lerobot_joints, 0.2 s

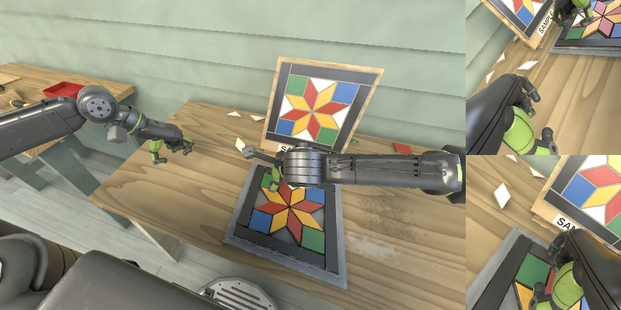R joints 94 21 -101 119 50 -81 107, 430 15 37, 0 13 -99, 100 0 0, 27, tips 16 18 106, 16 76 107, 6 43 74, -10 40 66, -21 39 60. L joints 91 91 -86 125 104 -58 -8, 362 296 91, -8 -8 -99, -75 66 1, 28, tips 16 -17 106, 16 -77 107, 7 -43 74, -10 -41 66, -21 -40 59. Torso joints 346. Base. Camera 97 28 474, 64 22 -73, 33 -94 0
{"right_j1.pos": 94.4, "right_j2.pos": 20.9, "right_j3.pos": -101.4, "right_j4.pos": 118.9, "right_j5.pos": 50.5, "right_j6.pos": -80.5, "right_j7.pos": 107.0, "right_grip.pos": 28, "right_thumb_x.pos": 16.1, "right_thumb_y.pos": 17.6, "right_thumb_z.pos": 106.3, "right_index_x.pos": 16.3, "right_index_y.pos": 76.3, "right_index_z.pos": 107.4, "right_middle_x.pos": 6.1, "right_middle_y.pos": 43.3, "right_middle_z.pos": 74.1, "right_ring_x.pos": -9.8, "right_ring_y.pos": 40.1, "right_ring_z.pos": 65.9, "right_little_x.pos": -21.3, "right_little_y.pos": 38.8, "right_little_z.pos": 59.8, "left_j1.pos": 90.9, "left_j2.pos": 91.2, "left_j3.pos": -86.3, "left_j4.pos": 124.9, "left_j5.pos": 103.9, "left_j6.pos": -58.1, "left_j7.pos": -7.9, "left_grip.pos": 29, "left_thumb_x.pos": 15.9, "left_thumb_y.pos": -17.2, "left_thumb_z.pos": 106.5, "left_index_x.pos": 16.0, "left_index_y.pos": -77.1, "left_index_z.pos": 107.2, "left_middle_x.pos": 6.5, "left_middle_y.pos": -43.1, "left_middle_z.pos": 74.4, "left_ring_x.pos": -10.1, "left_ring_y.pos": -40.5, "left_ring_z.pos": 65.7, "left_little_x.pos": -21.0, "left_little_y.pos": -39.5, "left_little_z.pos": 59.4, "t1.pos": 345.8, "forward.pos": 0.0, "left.pos": 0.0, "turn_left.pos": 0.0}

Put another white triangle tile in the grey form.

{"right_j1.pos": 95.6, "right_j2.pos": 21.0, "right_j3.pos": -100.3, "right_j4.pos": 119.0, "right_j5.pos": 52.3, "right_j6.pos": -81.1, "right_j7.pos": 106.3, "right_grip.pos": 28, "right_thumb_x.pos": 16.0, "right_thumb_y.pos": 17.4, "right_thumb_z.pos": 106.2, "right_index_x.pos": 16.4, "right_index_y.pos": 76.3, "right_index_z.pos": 107.4, "right_middle_x.pos": 6.1, "right_middle_y.pos": 43.3, "right_middle_z.pos": 74.1, "right_ring_x.pos": -9.8, "right_ring_y.pos": 40.0, "right_ring_z.pos": 66.4, "right_little_x.pos": -21.1, "right_little_y.pos": 38.8, "right_little_z.pos": 59.9, "left_j1.pos": 90.7, "left_j2.pos": 91.3, "left_j3.pos": -86.5, "left_j4.pos": 124.9, "left_j5.pos": 103.7, "left_j6.pos": -57.9, "left_j7.pos": -8.0, "left_grip.pos": 30, "left_thumb_x.pos": 15.8, "left_thumb_y.pos": -16.9, "left_thumb_z.pos": 106.3, "left_index_x.pos": 15.9, "left_index_y.pos": -77.1, "left_index_z.pos": 107.2, "left_middle_x.pos": 6.6, "left_middle_y.pos": -43.1, "left_middle_z.pos": 73.7, "left_ring_x.pos": -10.1, "left_ring_y.pos": -40.5, "left_ring_z.pos": 65.2, "left_little_x.pos": -20.6, "left_little_y.pos": -39.6, "left_little_z.pos": 59.5, "t1.pos": 347.5, "forward.pos": 0.0, "left.pos": 0.1, "turn_left.pos": 0.0}
